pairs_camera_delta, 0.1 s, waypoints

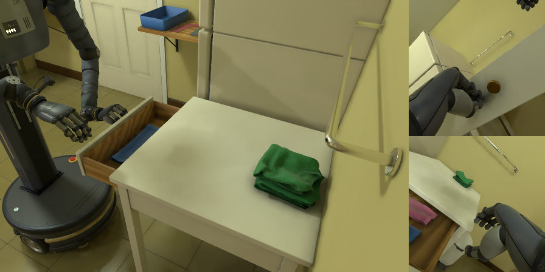R -379 -1 856, 38 81 44, 86 -14 -49, 51, tips 15 14 125, 21 80 125, 4 80 125, -13 80 122, -28 83 110. L -336 -49 1188, 82 57 -8, -37 63 69, 0, tips 13 -37 123, 21 -45 124, 4 -48 124, -12 -51 122, -27 -53 110. Base. Camera 1422, 4 -79 -61

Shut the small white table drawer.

R: position x=+1 y=+2 z=+0 rotation rx=+0.1 ry=-0.1 rz=+0.1 grip=-1 thumb thumb_x=+0 thumb_y=+1 thumb_z=+0 index index_x=+0 index_y=-1 index_z=+0 middle middle_x=+0 middle_y=-1 middle_z=+0 ring ring_x=+0 ring_y=+0 ring_z=+0 little little_x=+0 little_y=+0 little_z=+0 | L: position x=+19 y=+7 z=-5 rotation rx=+0.7 ry=-0.8 rz=+0.9 thumb thumb_x=+2 thumb_y=-5 thumb_z=-1 index index_x=+1 index_y=-7 index_z=+1 middle middle_x=+0 middle_y=-2 middle_z=+1 ring ring_x=+0 ring_y=+0 ring_z=+0 little little_x=+0 little_y=+0 little_z=+0 | base forward=+0 left=+0 turn_left=+0.0
